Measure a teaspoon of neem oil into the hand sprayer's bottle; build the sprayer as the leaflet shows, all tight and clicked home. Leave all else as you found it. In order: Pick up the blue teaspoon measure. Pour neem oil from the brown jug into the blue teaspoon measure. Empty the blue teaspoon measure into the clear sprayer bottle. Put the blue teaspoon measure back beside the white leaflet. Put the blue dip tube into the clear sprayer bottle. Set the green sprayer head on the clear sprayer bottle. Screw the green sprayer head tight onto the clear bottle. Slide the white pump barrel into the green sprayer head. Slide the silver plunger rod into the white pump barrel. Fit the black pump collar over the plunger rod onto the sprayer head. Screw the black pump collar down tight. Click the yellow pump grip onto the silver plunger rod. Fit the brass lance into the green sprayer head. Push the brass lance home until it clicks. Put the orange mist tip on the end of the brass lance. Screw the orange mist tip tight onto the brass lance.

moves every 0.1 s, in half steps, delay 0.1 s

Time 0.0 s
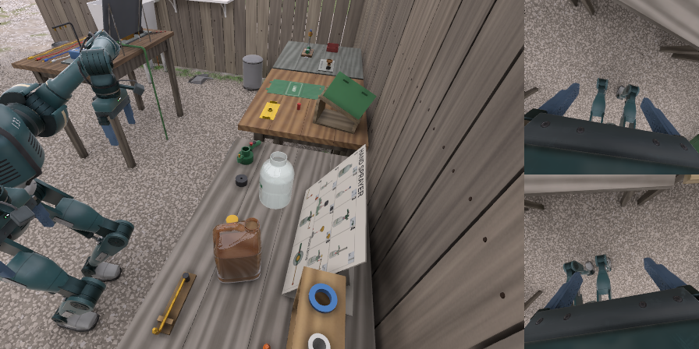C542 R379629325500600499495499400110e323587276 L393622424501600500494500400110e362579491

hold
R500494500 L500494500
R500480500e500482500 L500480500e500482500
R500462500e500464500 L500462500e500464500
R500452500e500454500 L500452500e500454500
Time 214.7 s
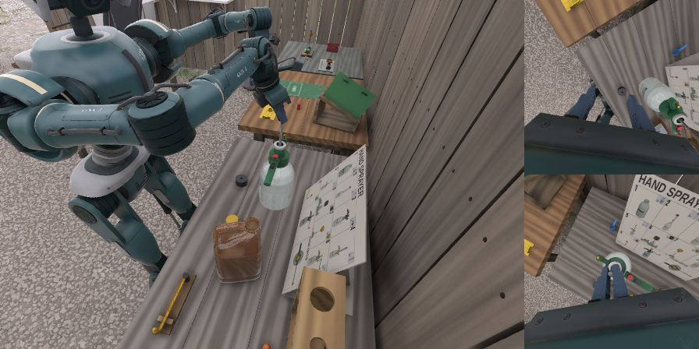C542 R516603418538590519545500411007e461560341 L497605478500600500559500419056e456569537

R500556500e501522496
R500540500
R500524500
R500512500
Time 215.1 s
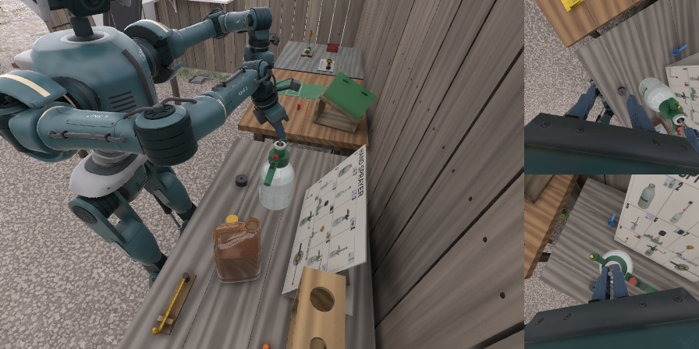C542 R516615418538591519544500410007e461565340 L497605478500600500559500419056e456569537

hold
hold
hold
hold
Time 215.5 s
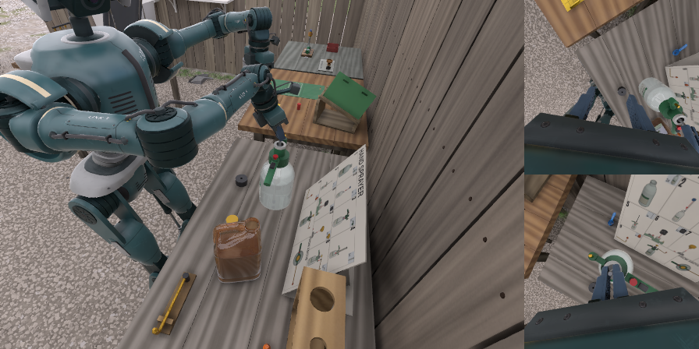C542 R516616418537591519544500410007e461565340 L497605478500600500559500419056e456569537

R500500500
R500504500
R500508500500498497500
R500510500
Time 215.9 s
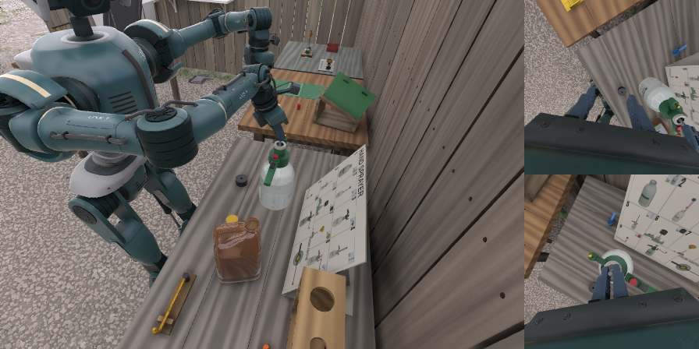C542 R516616418538591519544500410007e461566340 L497605478500600500559500419056e456569537

R500510500
R500510500
R500510500
R500510500
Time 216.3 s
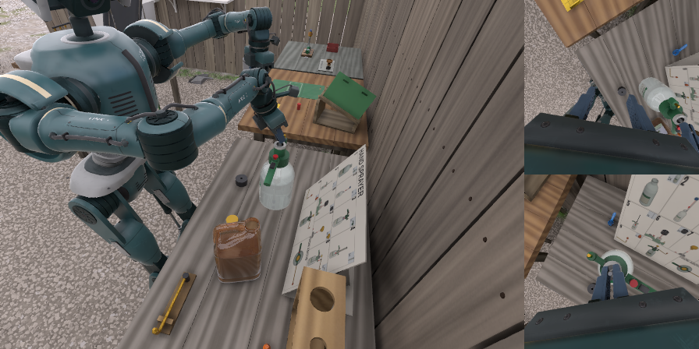C542 R516618418538590519545500411007e461567340 L497605478500600500559500419056e456569537

R500500500
hold
hold
hold
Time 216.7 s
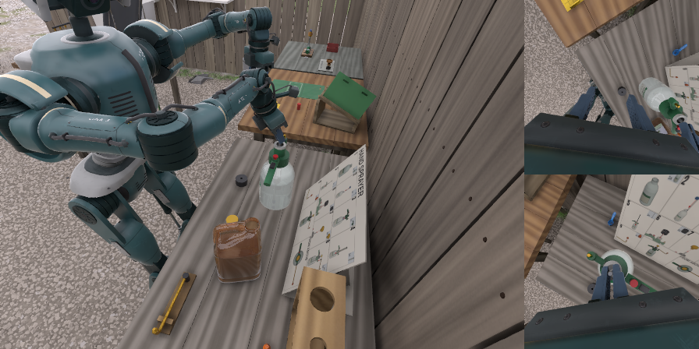C542 R516619418538590519545500411007e461567340 L497605478500600500559500419056e456569537

hold
hold
hold
hold
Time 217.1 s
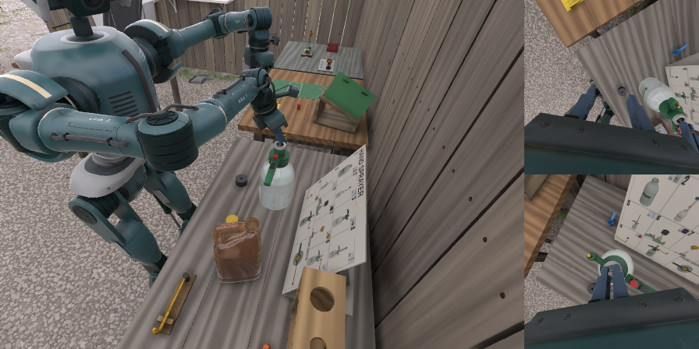C542 R516619418538590519545500411007e461567340 L497605478500600500559500419056e456569537

hold
hold
hold
hold
